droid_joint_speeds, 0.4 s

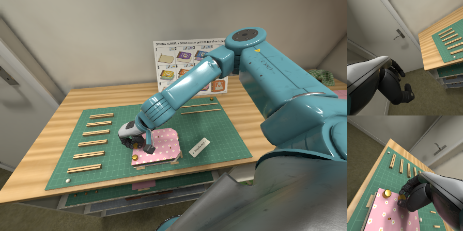R joints 110 40 -114 131 47 -53 69, 433 -74 57, 0 0 -100, 78 63 0, 11, tips 15 33 124, 24 59 125, 6 60 125. L joints 69 111 -24 125 105 -78 26, 362 417 307, 0 0 -100, -100 0 0, 13, tips 17 -27 107, 17 -67 108, 6 -44 74. Torso joints 237. Base. Head -37 47. Camera 161 -48 470, 54 -41 -73, -60 -80 0

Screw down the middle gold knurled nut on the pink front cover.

[-0.18, -0.69, 0.26, -0.12, 0.24, -1.61, 2.01, 1.00, 0.000, 0.000, 0.000, 0.000, 0.000, 0.000, 0.000, 0.000, 0.000, 0.00, 0.00, 0.01, 0.00, 0.01, -0.01, 0.00, 0.86, 0.000, 0.000, 0.000, 0.000, 0.000, 0.000, 0.000, 0.000, 0.000, -0.003, 0.000, 0.000, 0.000, 0.00, 0.00]
